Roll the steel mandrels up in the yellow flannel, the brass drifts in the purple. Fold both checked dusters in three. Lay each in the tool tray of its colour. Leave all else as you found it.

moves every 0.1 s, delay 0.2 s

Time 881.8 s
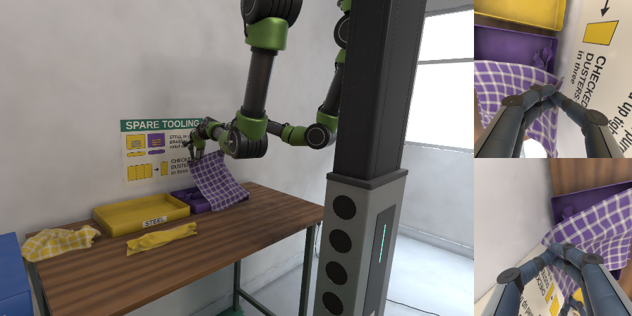C512 R483566604461588526553545428000t500494644i512504646m488504646e583532524 L451572575479588542437455563000t500507645i512494647m488496647e509532461

R493495508 L492495507502500502500
R495495506501500501500 L495497505
R498496504501500501500 L497497502
hold
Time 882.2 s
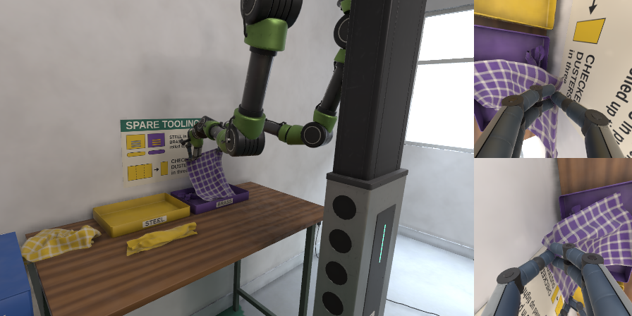C512 R480564607459587527552547429000t500494644i512504646m488504646e581532527 L448570578477587544438452562000t500507645i512494647m488496647e507531463

R501499500
L500499499
hold
hold
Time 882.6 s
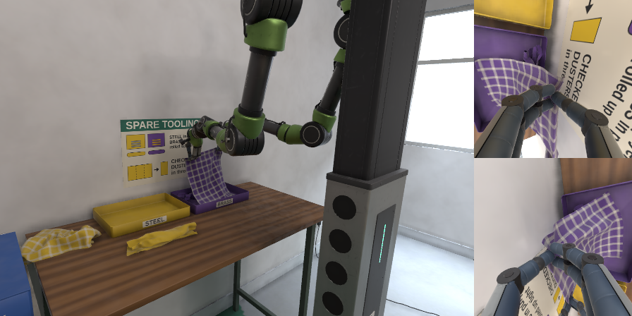C512 R480564608459587527552547429000t500494644i512504646m488504646e580531527 L448570578477587544438452562000t500507645i512494647m488496647e507531464

hold
hold
hold
hold
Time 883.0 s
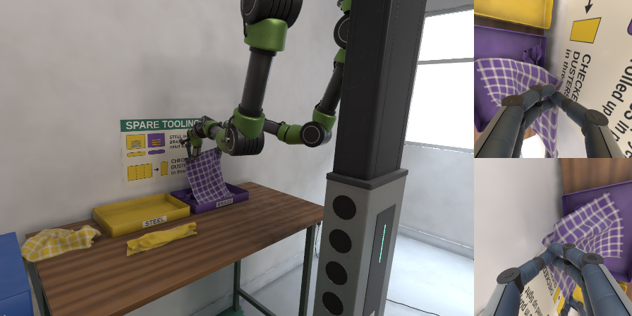C512 R480564608459587528552547429000t500494644i512504646m488504646e580531527 L447570578477587544438452562000t500507645i512494647m488496647e507531464

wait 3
R505496496 L504496495
R509493492 L507491491
R515489486501500501500 L513485485501500501500
R519486481502500501500 L517481481
R522484478502500502500 L520479478501500501500
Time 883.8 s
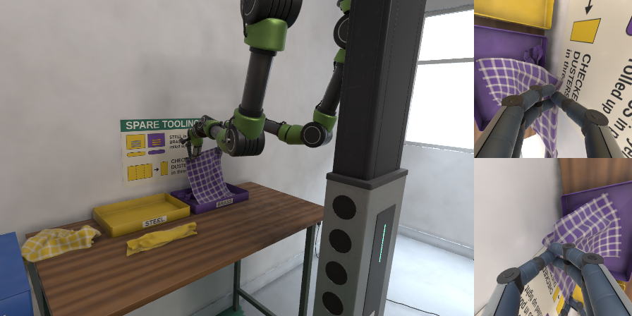C512 R481563606458587528552547429000t500494644i512504646m488504646e582532525 L449568577477587544438452562000t500507645i512494647m488496647e508531462

R523483476502500502500 L521478477501500501500
R523484476 L522479476502500502500
R523484476502500501500 L522480475
R523485476502500501500 L523480475502500502500
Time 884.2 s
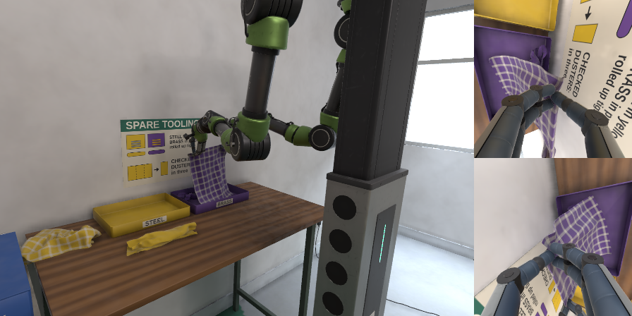C512 R488558599457585529551550430000t500494644i512504646m488504646e589534520 L455562570476586546439450561000t500507645i512494647m488496647e512533454

R524485475502500502500 L523480475
R524486474 L523481474502499502500
R525488474501500502500 L524483473
R525491474502500501500 L525487473
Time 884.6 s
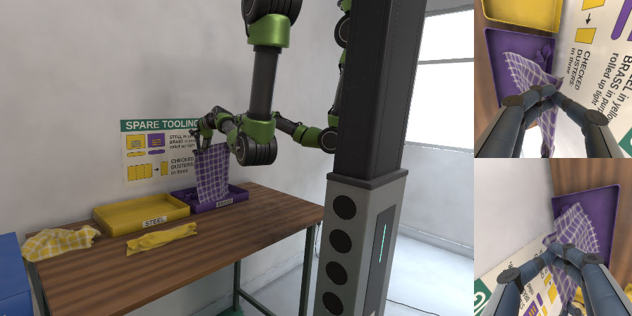C512 R494553592455584531550552431000t500494644i512504646m488504646e597535514 L462555562474584547440448560000t500507645i512494647m488496647e516535446

R525494475502500501500 L525491473501500501500
R522496476 L523494475
R520497479501500501500 L520496478501500501500
R516498483 L516497482501500501500
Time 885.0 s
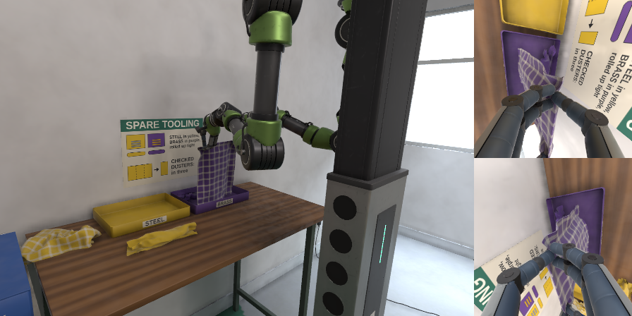C512 R502551583454583533549554432000t500494644i512504646m488504646e606535508 L470552553473583549440446559000t500507645i512494647m488496647e519535436

R512499488 L512499487
R507500492 L507499491
R504499496
hold
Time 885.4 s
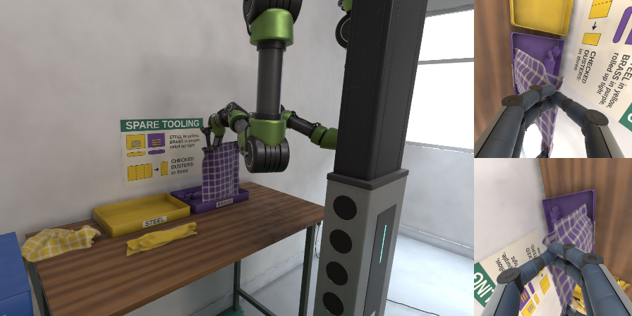C512 R506551579454582533549555432000t500494644i512504646m488504646e611535505 L473552549472582549441445559000t500507645i512494647m488496647e521535430

hold
L501500499
hold
hold
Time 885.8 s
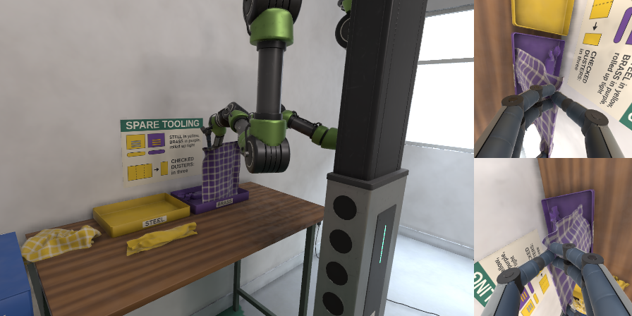C512 R506551579454582533549555432000t500494644i512504646m488504646e612535504 L473552549472582549440445559000t500507645i512494647m488496647e521535430

hold
hold
hold
hold
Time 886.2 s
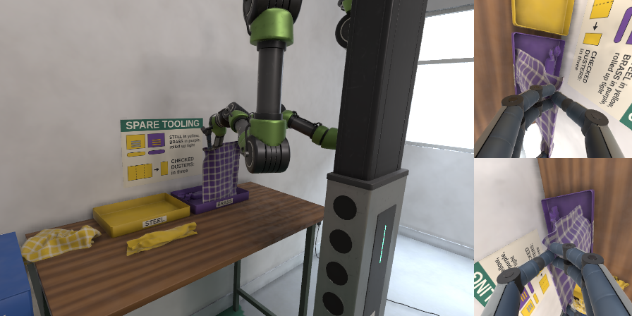C512 R506551579454582533549555432000t500494644i512504646m488504646e612535504 L474552549472582549440445559000t500507645i512494647m488496647e521535430

hold
hold
hold
hold
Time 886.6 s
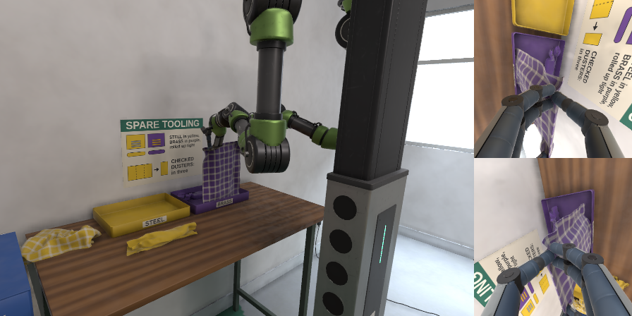C512 R506551579454582533549555432000t500494644i512504646m488504646e612535504 L474552549472582549440445559000t500507645i512494647m488496647e521535430

hold
hold
hold
hold
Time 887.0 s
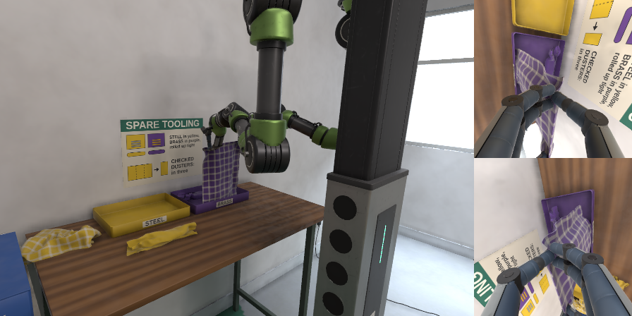C512 R506551579454582533549555432000t500494644i512504646m488504646e612535504 L474552549472582549440445559000t500507645i512494647m488496647e521535430

hold
hold
hold
hold
hold
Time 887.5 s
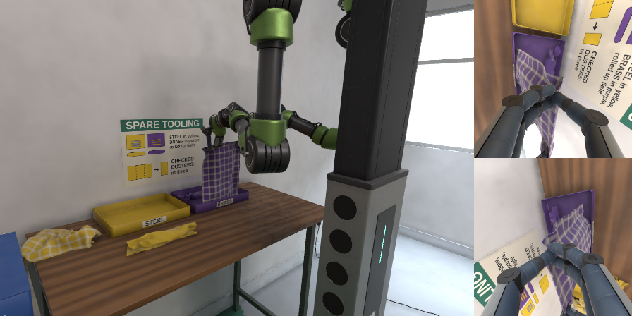C512 R506551579454582533549555432000t500494644i512504646m488504646e612535504 L474552549472582549440445559000t500507645i512494647m488496647e521535430

hold
R498500502 L497499502
R495500506 L494500505
R490501511499500499500 L489501511499500499500
R486502515498500498500 L486502515498500498500
R483504518 L483503518
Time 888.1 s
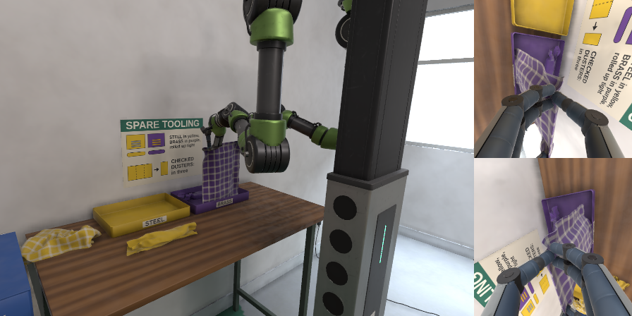C512 R505551580454583533549554432000t500494644i512504646m488504646e610535505 L472552551472583549440445559000t500507645i512494647m488496647e521535432

R482505519498500498500 L482504518498500498500
R483505519 L482505518498500498500
R483505519498500498500 L483505518498500498500
R484506518 L483506518
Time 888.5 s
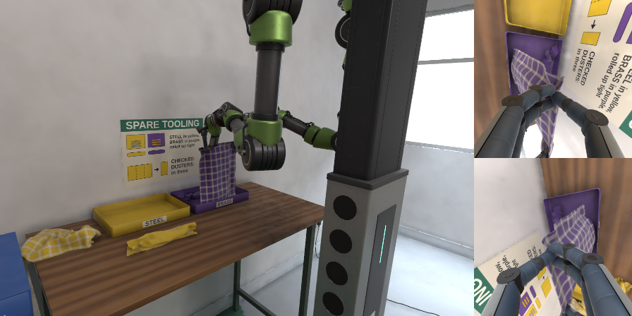C512 R500552586456584531550552431000t500494644i512504646m488504646e602535510 L467553556474584547439448560000t500507645i512494647m488496647e518535440

R484508518498500498500 L483508517498500498500
R484509518 L483509517
R484510518498501499500 L483510517498500498500
R484511517498501499500 L484511517
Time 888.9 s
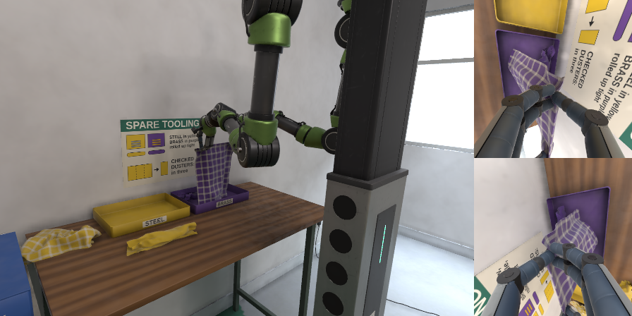C512 R494555592457586529552549430000t500494644i512504646m488504646e595535515 L462556562476586545438450561000t500507645i512494647m488496647e515535448

R484511517498500498500 L484512516499500499500
R484512516 L484512516499500499500
R485513516499500499500 L484513516499500498500
R485514517499500499500 L484514517498500498500
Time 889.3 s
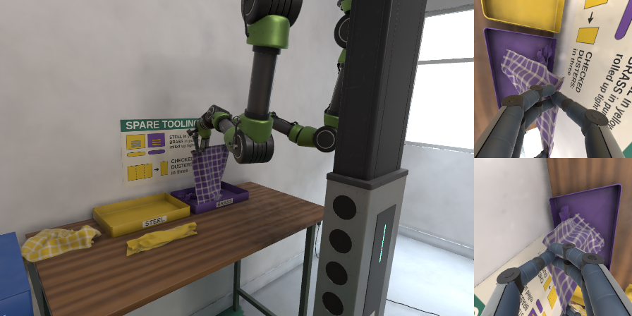C512 R489559598459587527552547429000t500494644i512504646m488504646e589534520 L457559568477587544438452562000t500507645i512494647m488496647e512533454

R484514518499500499500 L484514517
R484515518498500499500 L484515516498500499500
R486516516498500499500 L486516515
R489517512498500498500 L489518511499500499500
